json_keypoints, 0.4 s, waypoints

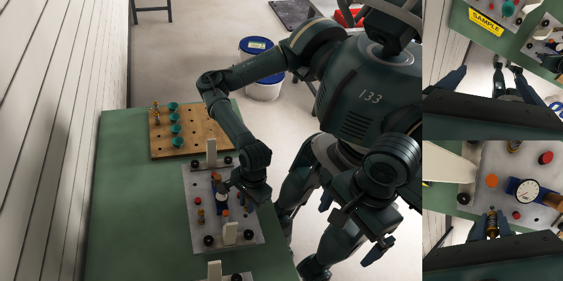R 363 12 122, -1 0 -100, 26 -96 0, 21. L 315 259 353, 0 0 -100, 0 -100 0, 110. Base. Camera 675 425 902, -30 -63 -72, -91 41 2
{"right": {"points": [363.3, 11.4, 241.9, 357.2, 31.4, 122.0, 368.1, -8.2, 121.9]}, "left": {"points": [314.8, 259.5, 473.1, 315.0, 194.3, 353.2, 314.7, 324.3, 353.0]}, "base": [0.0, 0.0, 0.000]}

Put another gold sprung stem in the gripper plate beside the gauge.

{"right": {"points": [364.1, 13.2, 225.9, 359.1, 29.3, 106.0, 367.8, -2.5, 105.9]}, "left": {"points": [314.5, 259.2, 473.2, 314.6, 194.0, 353.4, 314.3, 324.0, 353.1]}, "base": [0.0, 0.1, 0.000]}
